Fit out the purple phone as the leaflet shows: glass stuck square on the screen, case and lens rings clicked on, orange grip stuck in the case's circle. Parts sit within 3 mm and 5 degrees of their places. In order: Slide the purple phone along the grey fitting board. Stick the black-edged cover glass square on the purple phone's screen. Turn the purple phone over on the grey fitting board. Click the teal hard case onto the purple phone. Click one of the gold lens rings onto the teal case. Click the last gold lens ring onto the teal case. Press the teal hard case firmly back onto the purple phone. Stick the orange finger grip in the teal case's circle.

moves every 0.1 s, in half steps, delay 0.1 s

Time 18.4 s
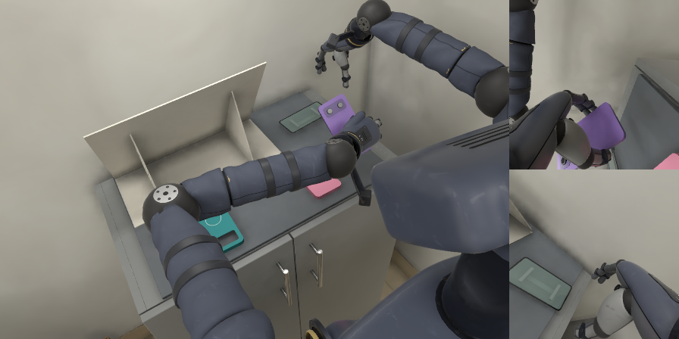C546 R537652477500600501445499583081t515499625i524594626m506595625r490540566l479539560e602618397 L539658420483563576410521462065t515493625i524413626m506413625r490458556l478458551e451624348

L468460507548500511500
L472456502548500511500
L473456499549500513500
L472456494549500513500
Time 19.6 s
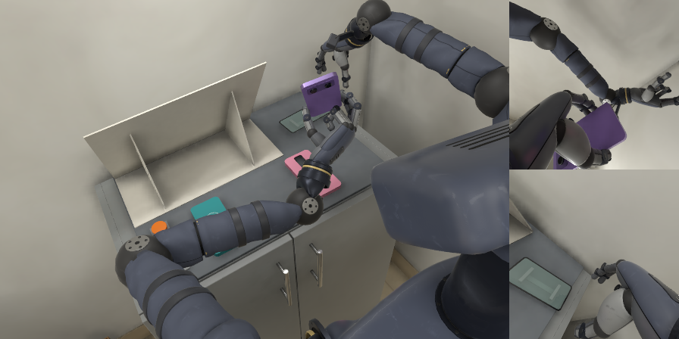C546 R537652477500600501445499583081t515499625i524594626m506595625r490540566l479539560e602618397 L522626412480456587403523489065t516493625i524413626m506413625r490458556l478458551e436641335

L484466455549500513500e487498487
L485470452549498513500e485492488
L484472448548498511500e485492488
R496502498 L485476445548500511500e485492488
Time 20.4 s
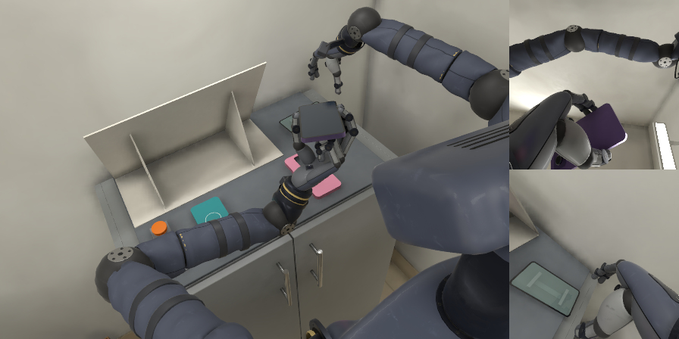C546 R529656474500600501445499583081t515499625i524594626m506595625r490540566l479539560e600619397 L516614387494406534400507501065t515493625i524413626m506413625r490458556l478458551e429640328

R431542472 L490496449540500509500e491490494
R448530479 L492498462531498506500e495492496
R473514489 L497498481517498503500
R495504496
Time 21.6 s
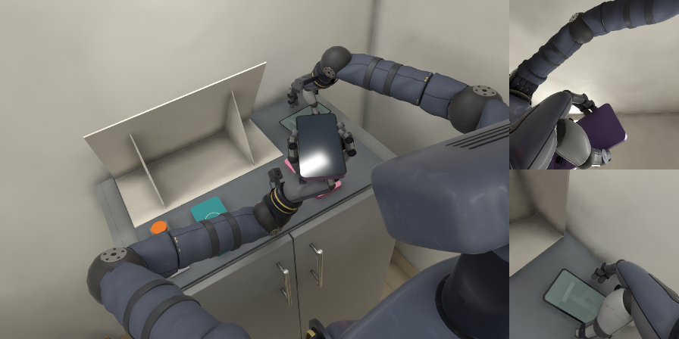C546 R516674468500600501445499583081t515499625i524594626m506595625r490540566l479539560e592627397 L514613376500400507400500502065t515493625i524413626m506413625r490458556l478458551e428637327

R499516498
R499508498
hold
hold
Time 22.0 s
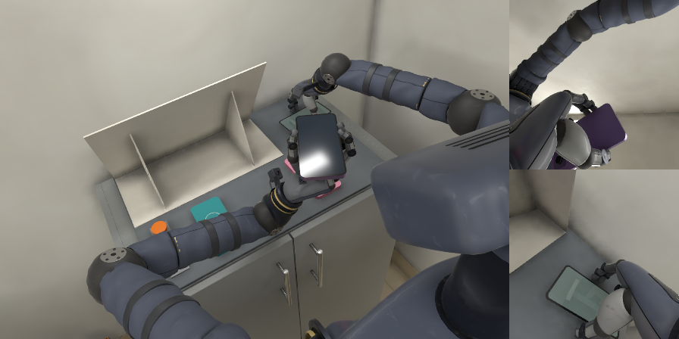C546 R516677468500600501445499583081t515499625i524594626m506595625r490540566l479539560e592629397 L514613376500400507400500502065t515493625i524413626m506413625r490458556l478458551e428637327

Rt500503500i500497500m500496500
Rt500507500i500494500m500494500
R500498500t500502500i500500499m500499500r500500499l500500499
Rt500501500i500499500m500497500r499500500l501500500
Rt500504500i500496500m500495500r500500501l501500500
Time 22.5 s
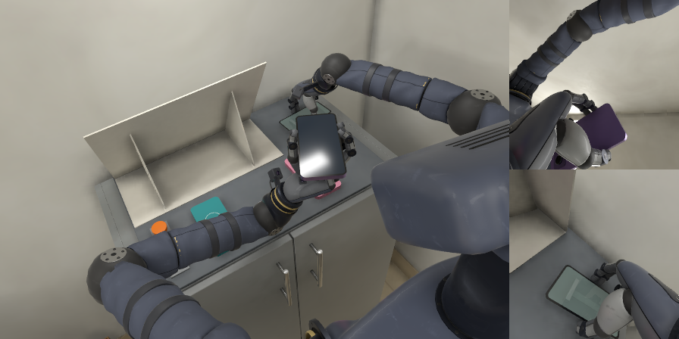C546 R516677468500600501445499583072t515504625i524590626m506591625r490540566l479539560e592629397 L514613376500400507400500502065t515493625i524413626m506413625r490458556l478458551e428637327

Rt500504500m500495500r500500501
Ri500496500m500496500
Rt499500500i500501500m500499500
Rt500501500i500501500r500500498l500500499
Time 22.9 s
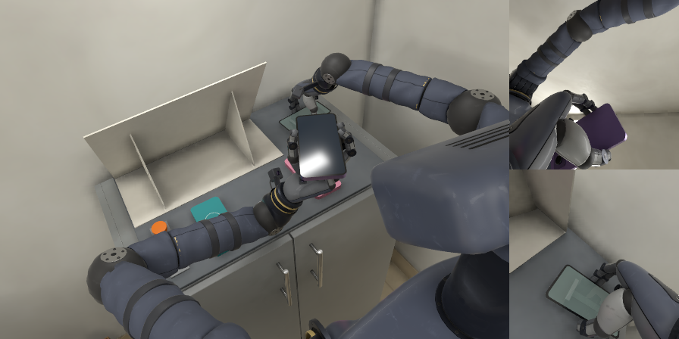C546 R516677468500600501445499583066t515506625i524587625m506587625r490540566l479539560e592629397 L514613376500400507400500502065t515493625i524413626m506413625r490458556l478458551e428637327

Rt500502500i500499500m500499500r500500497l500500498
Ri500499500
hold
Rt500502500i500499500l500500499
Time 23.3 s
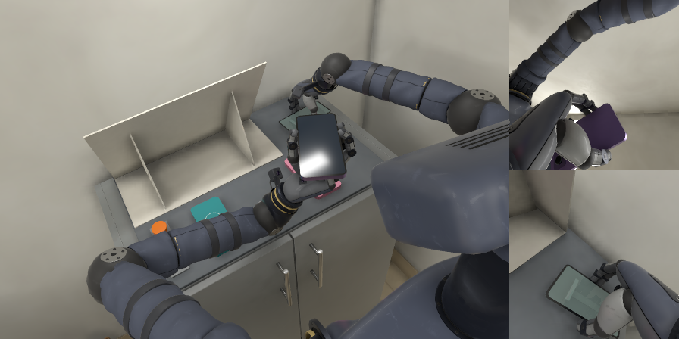C546 R516677468500600501445499583066t515506625i524587625m506587625r490540564l479539558e592629397 L514613376500400507400500502065t515493625i524413626m506413625r490458556l478458551e428637327

Rr500501499
R500494500m500498500
R500486500
R500476500
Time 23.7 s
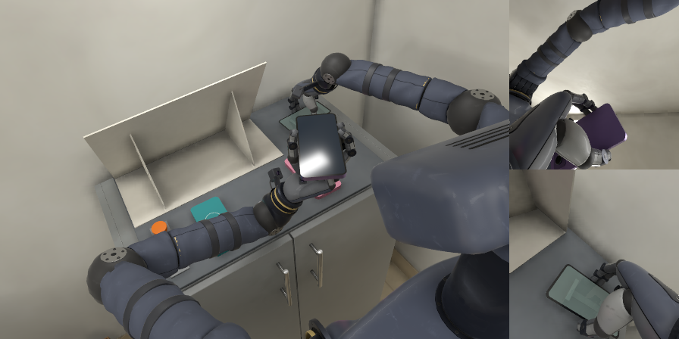C546 R516677468500600501445499583066t515506625i524587625m506587625r490541563l479539557e592628397 L514613376500400507400500502065t515493625i524413626m506413625r490458556l478458551e428637327

R502470499
R502462499
R501452497500498500500
R498430494500492500500
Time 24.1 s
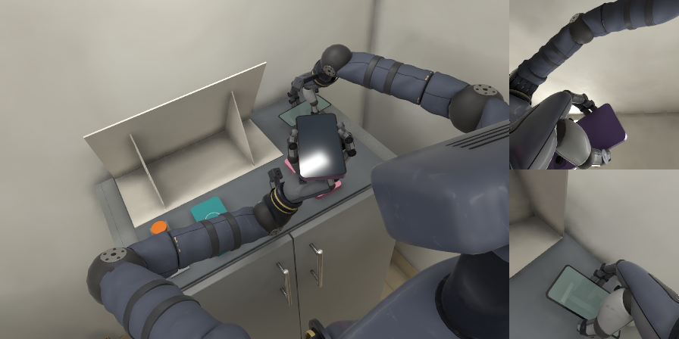C546 R516670468500600501445499583066t515506625i524587625m506586625r490541563l479539557e592625397 L514613376500400507400500502065t515493625i524413626m506413625r490458556l478458551e428637327

R501412487500484500500
R502404477500480500500
R501408466498480501500
R499412455497480499500
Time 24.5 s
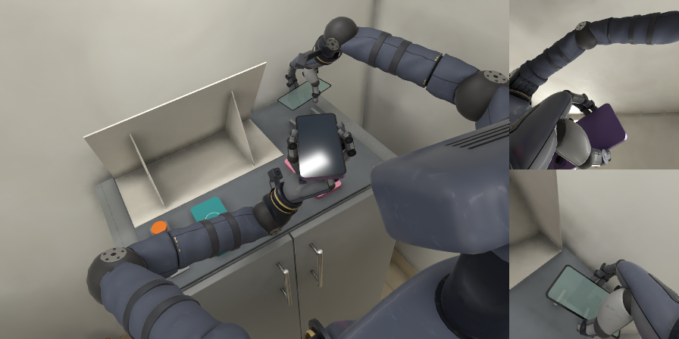C546 R516653465500600501436499577066t515506625i524587625m506586625r490541563l479539557e594618397 L514613376500400507400500502065t515493625i524413626m506413625r490458556l478458551e428637327

R499416448499480498500
R499420441500480500500
R498424436500480500500
R499430431500480500500
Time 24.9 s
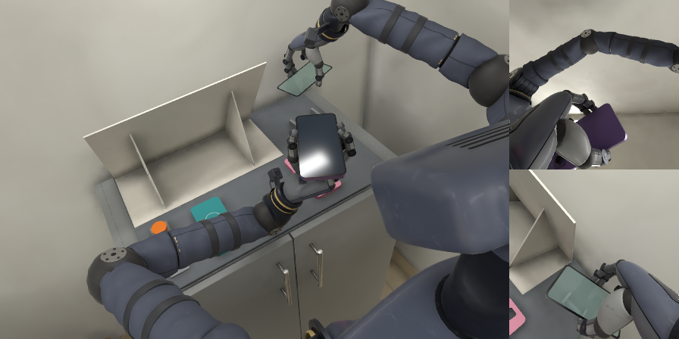C546 R516634454500600501425499566066t515506625i524587625m506586625r490541563l479539557e598610397 L514613376500400507400500502065t515493625i524413626m506413625r490458556l478458551e428637327

R499434426497480499500
R499438423497480499500
R498440422500480500500
R498446417500480500500
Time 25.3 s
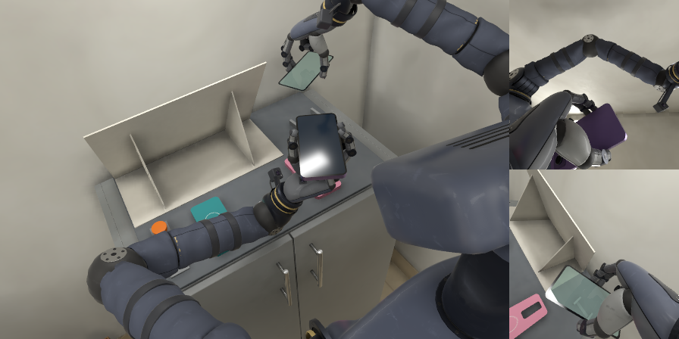C546 R516619438500600500416500554066t515506625i524587625m506586625r490541563l479539557e602604395 L514613376500400507400500502065t515493625i524413626m506413625r490458556l478458551e428637327

R498448415497480499500
R500452413497480499500
R499456412499480498500 Lt501467494r500499500
R498460410499480498500
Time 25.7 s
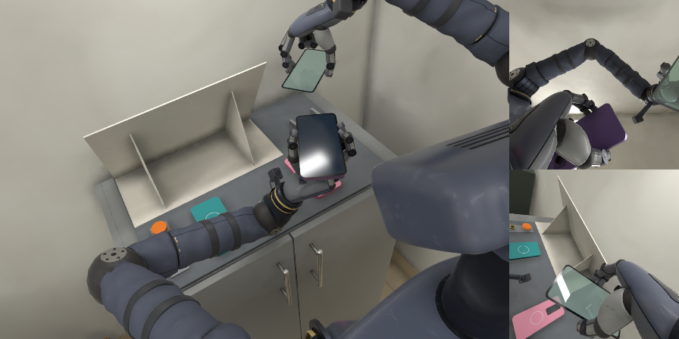C546 R515608419500600500409500541066t515506625i524587625m506586625r490541563l479539557e605599394 L514613376500400507400500502065t515493625i524413626m506413625r490458556l478458551e428637327

R497462408498480501500
R497466406498480501500
R499470405500480500500
R499478405499480498500
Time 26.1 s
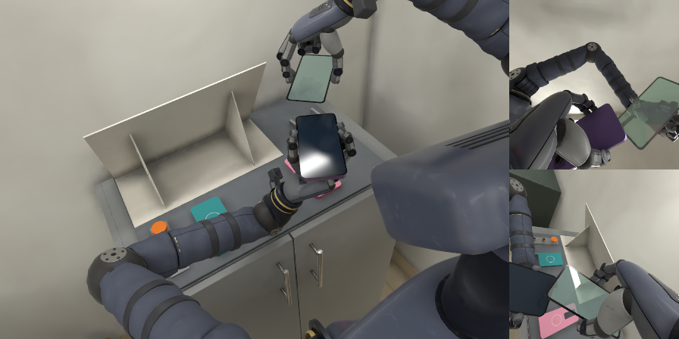C546 R515599399500600500404500526066t515506625i524587625m506586625r490541563l479539557e605595393 L514613376500400507400500502065t515493624i524413626m506413625r490457556l478458551e428637327

R498486403499480498500
R497500401497480499500e495488496
R497514408498480501500
R499528438500484500500
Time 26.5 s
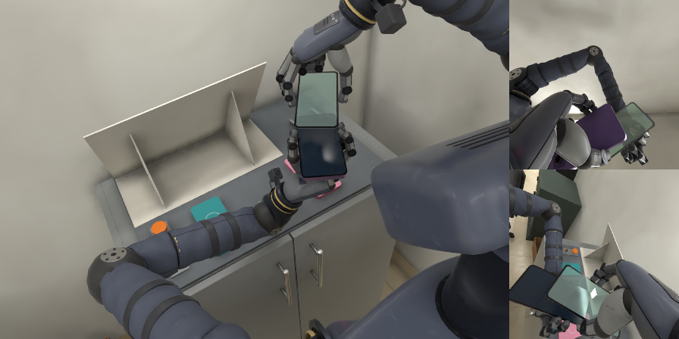C546 R515597378500600500401500511066t515506625i524587625m506586625r490541563l479539557e604592392 L514613376500400507400500502065t514493624i524413626m506413625r490457556l478458551e428637327

R499534467499488498500
R499524488
R501508497498498501500
hold
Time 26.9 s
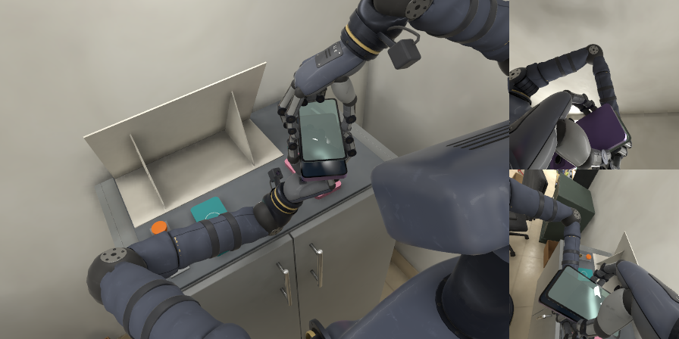C546 R514603368501600500400501502066t515506625i524587625m506586625r490541563l479539557e603594393 L514613376500400507400500502065t514493624i524413626m506413625r490457556l478458551e428637327

hold
R500500500
hold
R499500503
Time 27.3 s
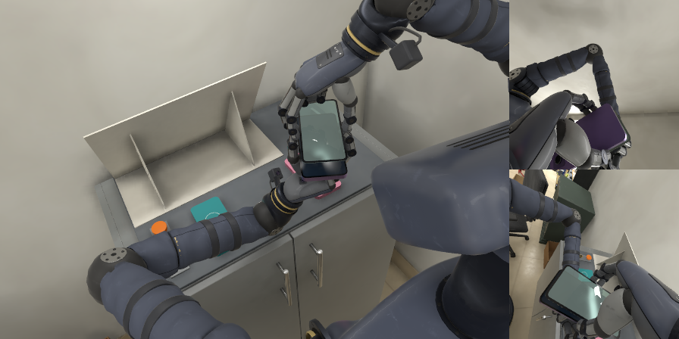C546 R515603368500600500400500502066t515506625i524587625m506586625r490541563l479539557e603594393 L514613376500400507400500502065t514493624i524413626m506413625r490457556l478458551e428637327

hold
R500500500t501502500
hold
hold
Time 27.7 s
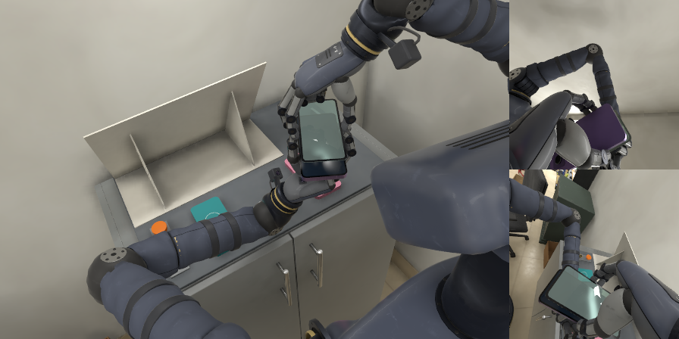C546 R515603369500600500400500502066t515506625i524587625m506586625r490541563l479539557e603595393 L514613376500400507400500502065t514493624i524413626m506413625r490457556l478458551e428637327

R498512497497498499500 L500498500497500499500t503467495
R497522495496496498500 L500498500496500501500
R498520497
R499514498
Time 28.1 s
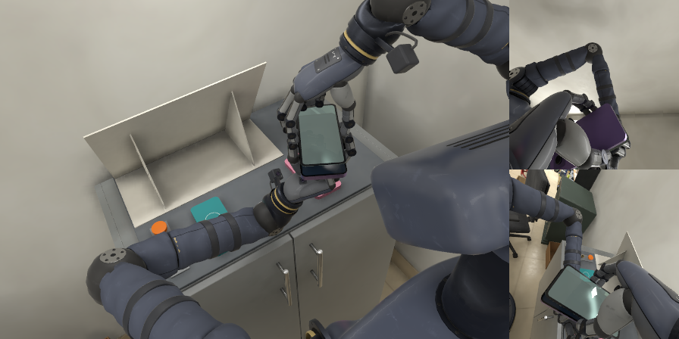C546 R514605368501600498400501501065t516506625i524587625m506586625r490541563l479539557e603596393 L514613376500400509400500502065t515493624i524413626m506413625r490457556l478458551e427637327

R502508499 L501500497
R502504499
R500502500
L500498500
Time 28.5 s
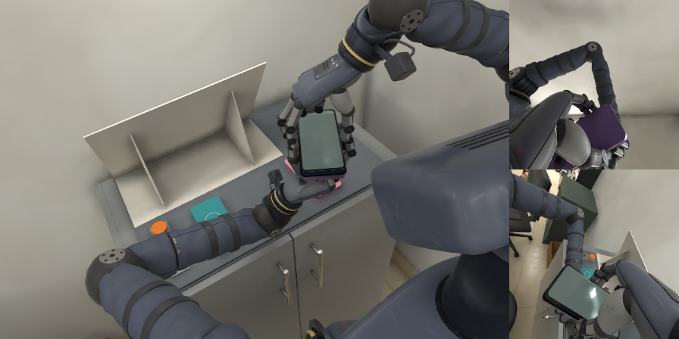C546 R514607368501600498400501500065t516506625i524587625m506586625r490541563l479539557e603597394 L514614376500400509400500502065t515493624i524413626m506413625r490457556l478458551e427637326

hold
hold
Rt499503500i500499500
hold
R501498497
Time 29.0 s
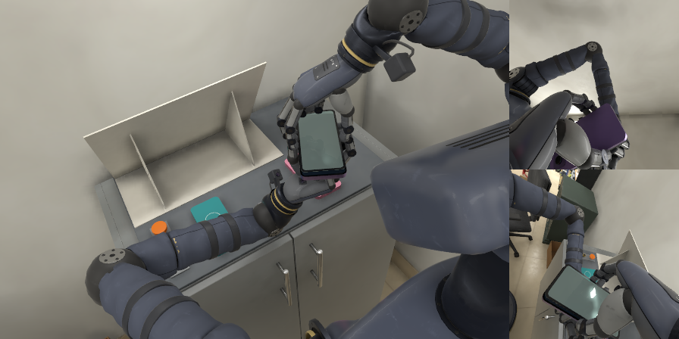C546 R514608368501600498400501500065t516506625i524587625m506586625r490541563l479539557e603598394 L514613376500400509400500502065t515493624i524413626m506413625r490457556l478458551e427637326

hold
hold
R502500499i500498500m500498500
hold
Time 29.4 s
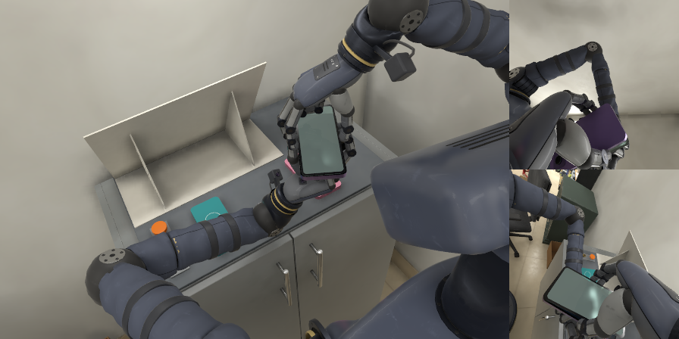C546 R514607368501600498400501500064t515507624i524587625m506585625r490541563l479539557e603597394 L514613376500400509400500502065t515493624i524413626m506413625r490457556l478458551e427637326

hold
R501500504483502499500
R502500506469504497500
R502500506477504498500
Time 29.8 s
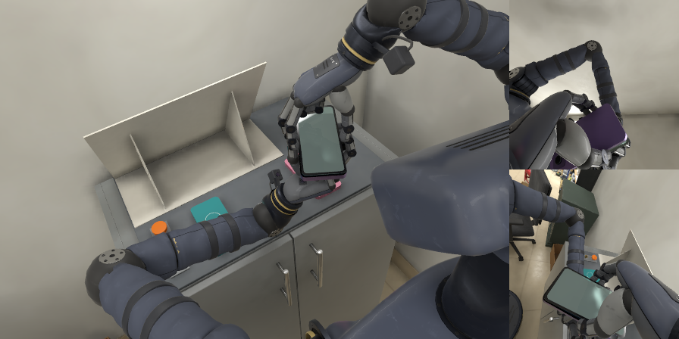C546 R514607368502599490400502501064t515507624i524587625m506584625r490541563l479539557e603599394 L514613376500400509400500502065t515493624i524413626m506413625r490457556l478458551e427637326

hold
hold
hold
hold
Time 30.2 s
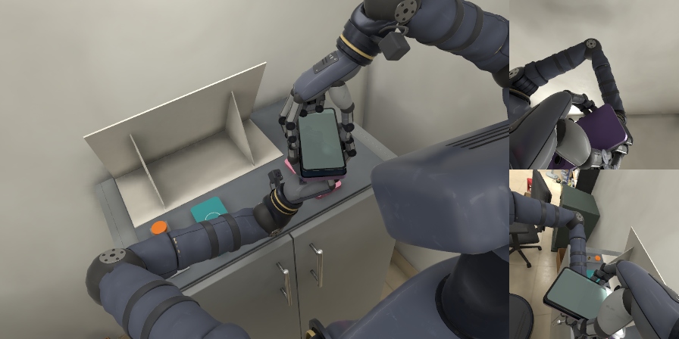C546 R514607368502599483400502502064t515507624i524587625m506584625r490541563l479539557e604601395 L514613376500400509400500502065t515493624i524413626m506413625r490457556l478458551e427637327

hold
R501502502
hold
R500502500499500498500
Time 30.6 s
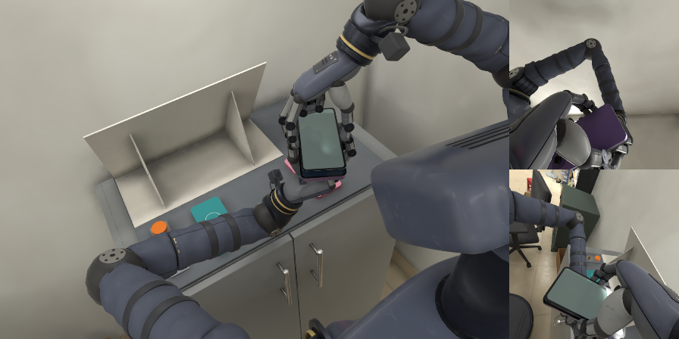C546 R514608368502599483400502502064t515507624i524587625m506584625r490541563l479539557e604601395 L514614376500400509400500502065t515493624i524413626m506413625r490457556l478458551e427637327

hold
hold
R500502500501500497500t501503500 L499498498494500502500
R501504497501500494500 L501500497489500502500
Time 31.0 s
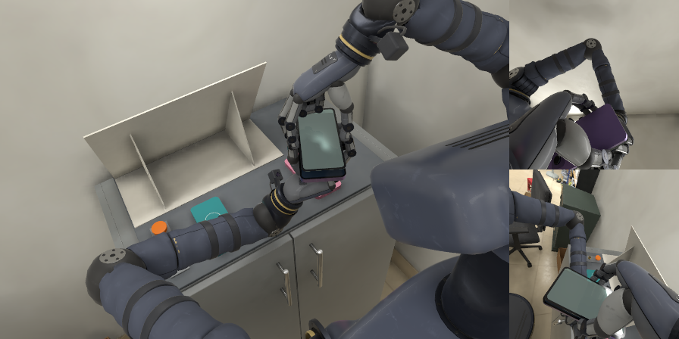C546 R514608368503598483400503502064t515507624i524587625m506584625r490541563l479539557e603601395 L514614376500400510400500502065t516493624i524413626m506413625r490457556l478458551e427638327

R501502497
hold
hold
hold
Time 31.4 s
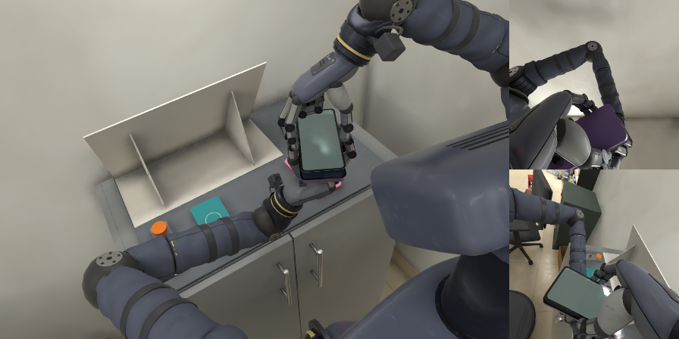C546 R514608368505598483400505502063t515508624i524587625m506585625r490541563l479539557e603600395 L514614376501401514400500502065t516493624i524413626m506413625r490457556l478458551e426637325

R500494500
R499486498
R501474497
R501464504500502500500
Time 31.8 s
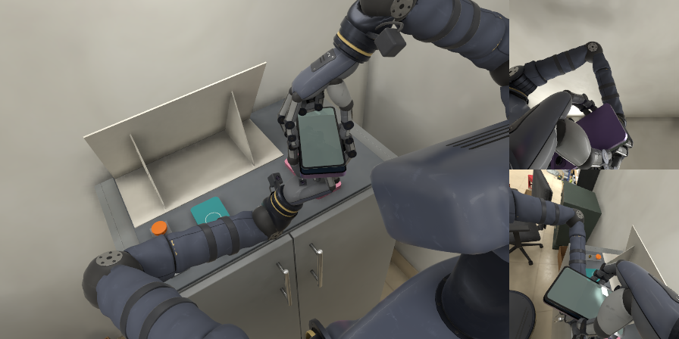C546 R514606368505598483400505502063t515508624i524587625m506584625r490541563l479539557e602599394 L514614376501401513400499502065t516493624i524413626m506413625r490457556l478458551e426637325

R500454529500512500500
R502450557500524500500
R504468579500530500500e513478491
R503494592500530500500e517494496
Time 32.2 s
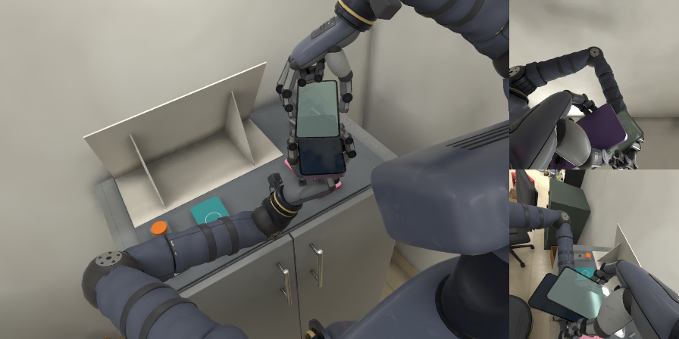C546 R514596377503598482401505514063t516508624i524587625m506584625r490541563l479539557e601594393 L514614376501401513400499502065t516493624i524413626m506413625r490457556l478458551e426637325

R504510596501528502500e514506500
R504520596501528502500
R503526594500528500500
R501530591500526500500
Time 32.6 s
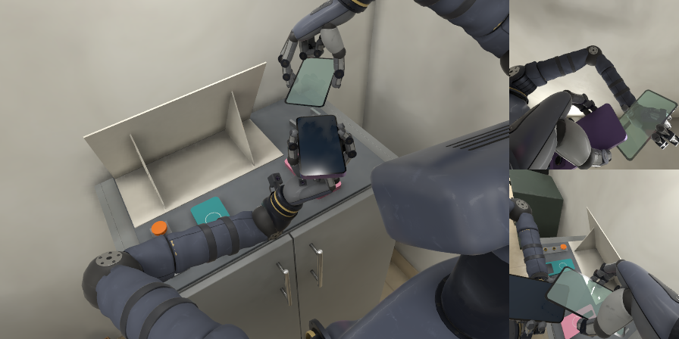C546 R515599398498598482407505536063t516508624i524587625m506584625r490541563l479539557e604595393 L514614376501401514400499502065t516493624i524413626m506413625r490457556l478458551e426637325

R501536588501524502500 Lt501467494i499516499m499516498
R503540587501524502500
R503542587503524501500
R503544584502522499500
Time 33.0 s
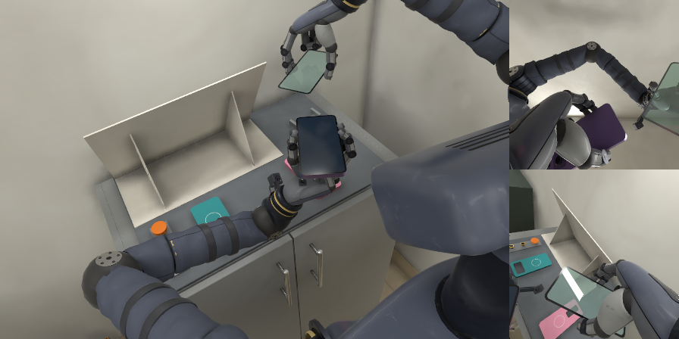C546 R515607418494598482415505552063t516508624i524587625m506584625r490541563l479539557e605599394 L514614376501401514400499502065t515493624i524413626m506413625r490457556l478458551e426637325

R502548583500522500500
R501552581501520502500
R502556578501520502500
R502558575501520502500
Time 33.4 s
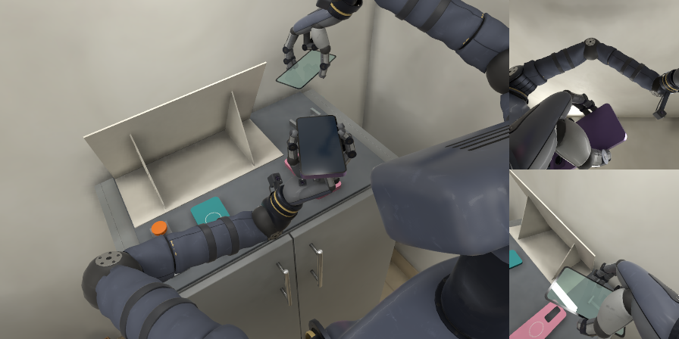C546 R515618437492598483424504565063t516508624i524587625m506584625r490541563l479539557e603603395 L514614376501401514400499502065t515493624i524413626m506413625r490457556l478458551e426637325

R501560574503518501500
R501566569502516499500
R500570565500514500500
R502574561501514502500
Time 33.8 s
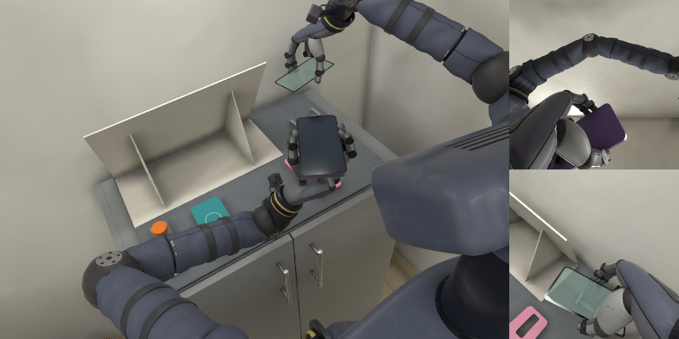C546 R516632453490598484434505575063t516508624i524587625m506584625r490541563l479539557e598609396 L514614376501401514400499502065t515493624i524413626m506413625r490457556l478458551e426637325

R502578554501514502500
R502582549501512502500
R501586540503510501500
R499588532503508501500
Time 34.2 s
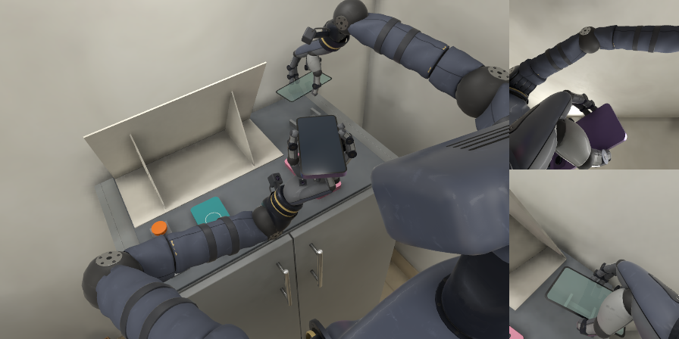C546 R516650465487598486441504581063t516508624i524587625m506584625r490541563l479539557e593616397 L515614376501401514400499502065t515493624i524413626m506413625r490457556l478458551e426637325

R500584522500506500500
R501578512500504500500
R501566504
R500552500
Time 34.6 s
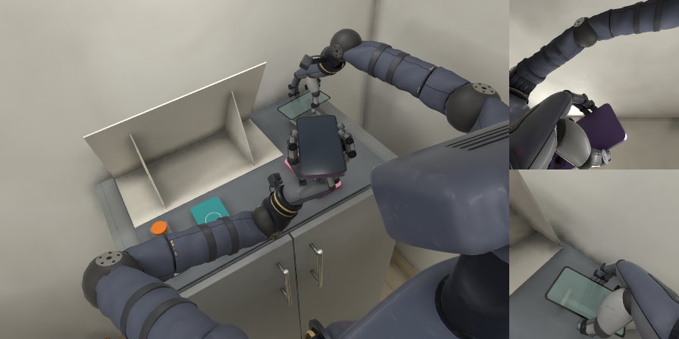C546 R516668469487598486444504583063t516508624i524587625m506584625r490541563l479539557e590625397 L514614376501401514400499502065t515493624i524413626m506413625r490457556l478458551e426637325

R502528499
hold
hold
hold
hold
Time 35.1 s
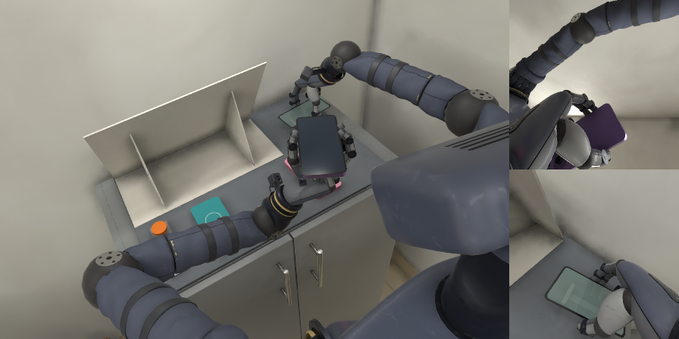C546 R516674469487598487444504583063t516508624i524587625m506584625r490541563l479539557e591629397 L514614376501401514400499502065t515493624i524413626m506413625r490457556l478458551e426637325

Lt500467495
R500498500
hold
R499498498
hold
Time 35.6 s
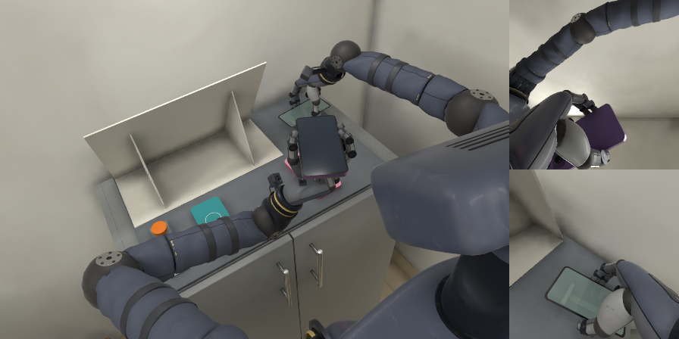C546 R516673469487598487444504583063t516508624i524587625m506584625r490541563l479539557e591629397 L514614376501401514400499502065t513493624i524413626m506413625r490457556l478458551e426637325

hold
R501510497 Lt503467495
R499522496
R501522497
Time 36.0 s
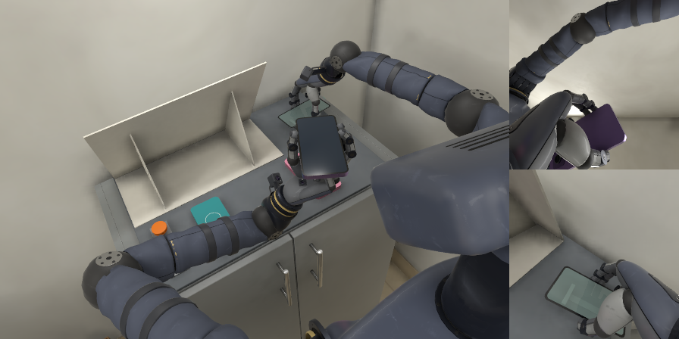C546 R516674469487598487444504583063t516508624i524587625m506584625r490541563l479539557e591629397 L514614376501401514400499502065t513493624i524413626m506413625r490457556l478458551e426637325

R501514497t500501500
Ri500499500
R500500500t500499500i500501500m500501500 Lt504467495
Rt500498500i500503500m500503500
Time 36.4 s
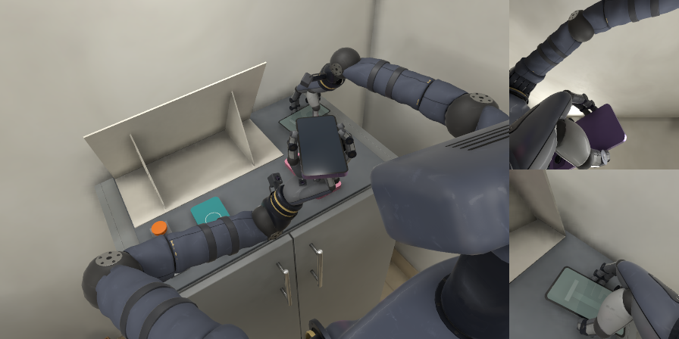C546 R516678468487598487444504583063t515507624i524587625m506584625r490541563l479539557e592631397 L514614376501401514400499502065t513493624i524413626m506413625r490457556l478458551e426637325

Rt500496500i500504500m500504500
Rt500495500i500505500m500505500
Rt500494500i500505500m500508500r500500501l500500501
Rr500500502l500500502
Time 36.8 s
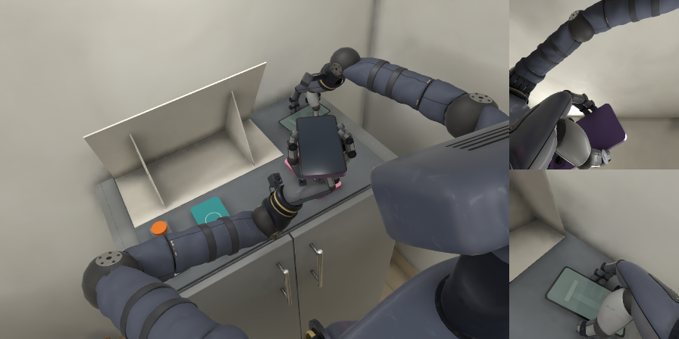C546 R516678468487598487444504583071t515504624i524591625m506588625r490541563l479539557e591631397 L514614376501401514400499502065t515493624i524413626m506413625r490457556l478458551e426637325

hold
Rr500500502
R499498498502500499500r500499501
R499496498509500492500l500500501
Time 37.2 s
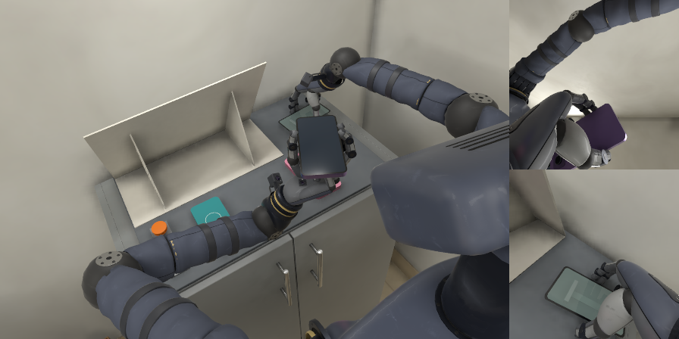C546 R516678468487598487444504583080t515499624i524594625m506594625r490541565l478539559e591631397 L514614376501401514400499502065t515493624i524413626m506413625r490457556l478458551e426637325

R499494498516500484500
R499494498518500483500 L499498498
R499496498516500484500
hold
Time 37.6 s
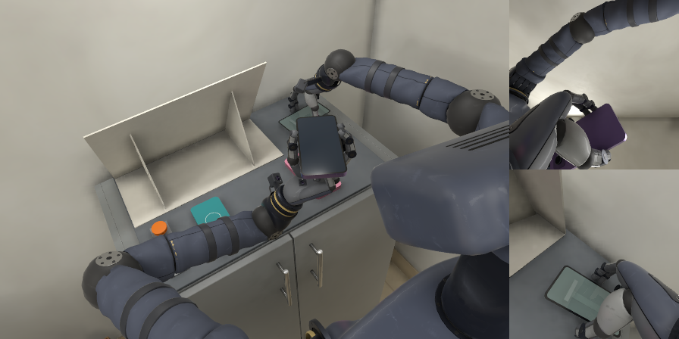C546 R516677468496600496444501583080t515499624i524594625m506594625r490540566l478539560e592628397 L514614376501401514400499502065t515493624i524413626m506413625r490457556l478458551e426637325

R499498498503500498500
hold
hold
hold
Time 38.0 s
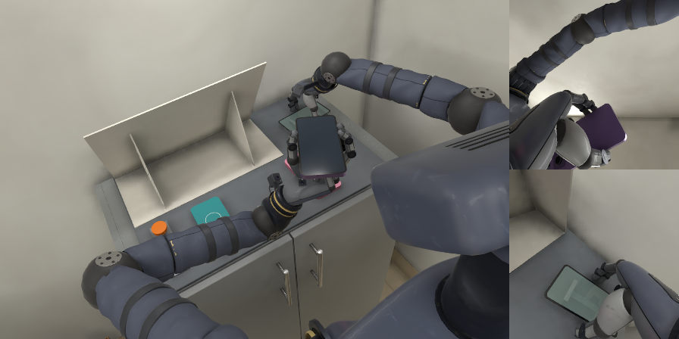C546 R516676469500600501445499583080t515499624i524594625m506594625r490540566l478539560e592628397 L514614376501401514400499502065t515493624i524413626m506413625r490457556l478458551e426637325

R499502498499498498500t500504500i500496500m500496500
Rt500505500i500495500m500495500
Rt500505500i500495500m500495500
Rt500505500i500495500m500495500
Rt500505500i500495500m500495500
